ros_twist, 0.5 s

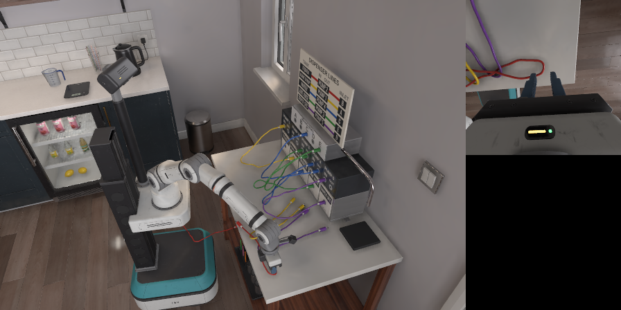R 503 -533 848, 8 1 -100, 15 -99 0, 28. Base. Camera 333 -1244 1997, 6 78 -63, 99 -12 -6

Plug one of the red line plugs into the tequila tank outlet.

twist: {linear: {x: 0.011, y: 0.006, z: -0.095}, angular: {x: 0.00, y: 0.00, z: 0.00}}
gripper: {position: 0.028}
cmd_vel: {linear: {x: 0.000, y: 0.000}, angular: {z: 0.000}}
